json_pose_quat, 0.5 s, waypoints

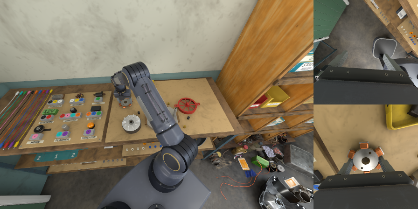R 609 -256 41, 0 0 -100, -71 -71 0, 78. L 327 441 326, 0 0 -100, 0 -100 0, 110. Base. Head -43 52. Camera 29 -51 739, 45 -42 -79, -68 -73 0
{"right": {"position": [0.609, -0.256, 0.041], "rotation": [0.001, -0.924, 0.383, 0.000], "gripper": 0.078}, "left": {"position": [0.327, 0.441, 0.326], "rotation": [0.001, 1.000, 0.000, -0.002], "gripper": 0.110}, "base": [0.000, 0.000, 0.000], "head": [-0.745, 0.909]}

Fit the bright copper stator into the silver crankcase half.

{"right": {"position": [0.539, -0.283, 0.119], "rotation": [0.001, -0.952, 0.306, -0.002], "gripper": 0.038}, "left": {"position": [0.326, 0.441, 0.326], "rotation": [0.001, 1.000, 0.000, -0.001]}, "base": [0.000, 0.000, -0.001]}
